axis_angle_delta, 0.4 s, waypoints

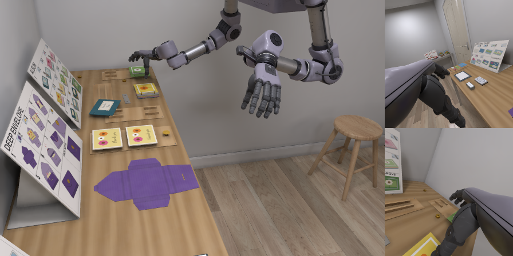R 361 -508 100, 33 -29 -90, 22 -90 37, 96, tips 16 -22 118, 27 115 119, 5 115 120, -17 115 117, -42 110 98. L 329 401 300, 45 18 -87, -30 -89 -34, 96, tips 15 12 123, 26 -105 124, 5 -106 125, -16 -106 122, -40 -102 103. Base. Camera 875 1129 752, -39 -77 -50, -90 44 3

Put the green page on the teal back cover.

right position: -2.0 -7.3 -0.9; rotation: -0.11 0.49 0.86 26.7; thumb: -0.1 0.0 0.0; index: 0.0 0.0 0.1; middle: 0.0 0.0 0.0; ring: 0.0 0.0 0.0; little: 0.0 0.0 0.0
left position: 0.0 0.0 0.0; rotation: 0.68 -0.20 0.70 0.1
base: 0.0 0.0 0.0
